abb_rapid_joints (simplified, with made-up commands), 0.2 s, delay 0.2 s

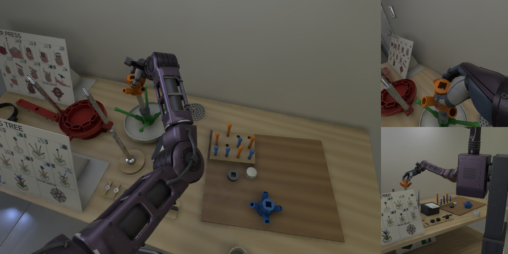R joints 52 44 -27 67 76 -61 23, 640 -283 266, 11 64 -76, 98 -18 -1, 28, tips 13 18 104, 21 59 105, 6 60 105, -8 36 47, -18 35 43. Torso joints 750. Base. Camera 78 -372 747, 56 -9 -83, -23 -97 -5
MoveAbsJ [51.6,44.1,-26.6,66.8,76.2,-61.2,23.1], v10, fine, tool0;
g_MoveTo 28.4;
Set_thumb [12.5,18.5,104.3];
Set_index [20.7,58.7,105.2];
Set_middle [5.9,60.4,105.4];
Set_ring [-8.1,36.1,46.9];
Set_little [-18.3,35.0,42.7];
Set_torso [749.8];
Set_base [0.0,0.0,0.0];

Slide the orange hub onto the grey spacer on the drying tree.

MoveAbsJ [45.9,41.1,-25.6,61.5,77.3,-54.9,15.5], v200, fine, tool0;
g_MoveTo 13.5;
Set_thumb [16.8,48.5,93.3];
Set_index [18.7,45.6,101.4];
Set_middle [4.6,45.1,100.1];
Set_ring [-8.2,36.2,46.7];
Set_little [-17.8,34.3,43.3];
Set_base [-0.1,-0.2,0.0];
